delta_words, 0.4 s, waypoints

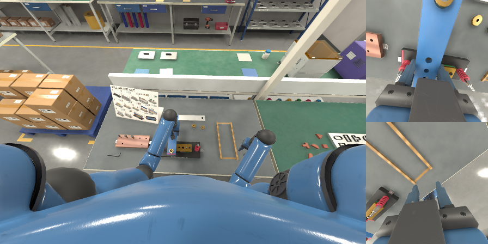R 383 749 220, 0 100 0, 82 0 -57, 45. L -69 775 357, 0 100 0, 100 0 -4, 56. Base. Head 0 60. Camera 928, 0 87 50, 100 0 0

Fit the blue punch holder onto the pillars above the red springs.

R near 1 L right 20 up 16 near 33 cw 39 close 10 B500500500
